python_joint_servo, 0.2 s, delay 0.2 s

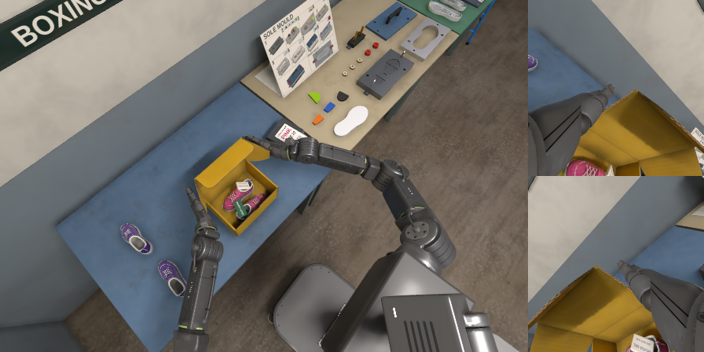R joints 33 46 -32 101 57 -33 97, 623 -167 224, 35 92 -17, 87 -39 -30, 24, tips 47 87 62, 23 120 82, 4 128 88, -15 122 81, -34 104 70. L joints 66 37 -79 96 26 -25 147, 633 4 225, 24 -95 -18, -91 -29 30, 24, tips 47 -87 62, 22 -121 81, 4 -126 89, -15 -121 82, -34 -103 72. Torso joints 732. Base. Camera 303 137 1084, 25 -30 -92, -76 -64 1
right.servo_j([0.575, 0.801, -0.562, 1.766, 0.991, -0.573, 1.696])
right.gripper.move(0.024)
right.move_thumb(0.047, 0.087, 0.062)
right.move_index(0.023, 0.120, 0.082)
right.move_middle(0.004, 0.128, 0.088)
right.move_ring(-0.015, 0.122, 0.081)
right.move_little(-0.034, 0.104, 0.070)
left.servo_j([1.159, 0.650, -1.373, 1.669, 0.454, -0.434, 2.560])
left.gripper.move(0.024)
left.move_thumb(0.047, -0.087, 0.062)
left.move_index(0.022, -0.121, 0.081)
left.move_middle(0.004, -0.126, 0.089)
left.move_ring(-0.015, -0.121, 0.082)
left.move_little(-0.034, -0.103, 0.072)
torso.move(0.732)
base.move(0.000, 0.000, 0.000)

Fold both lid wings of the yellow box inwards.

right.servo_j([0.449, 0.610, -0.469, 1.915, 0.453, -0.718, 2.029])
right.move_thumb(0.047, 0.088, 0.063)
right.move_index(0.022, 0.119, 0.081)
right.move_middle(0.004, 0.130, 0.084)
right.move_ring(-0.015, 0.124, 0.080)
right.move_little(-0.034, 0.105, 0.070)
left.servo_j([0.916, 0.498, -1.133, 1.759, 0.115, -0.722, 2.641])
left.move_thumb(0.046, -0.087, 0.062)
left.move_index(0.023, -0.121, 0.081)
left.move_middle(0.004, -0.129, 0.085)
left.move_ring(-0.015, -0.122, 0.082)
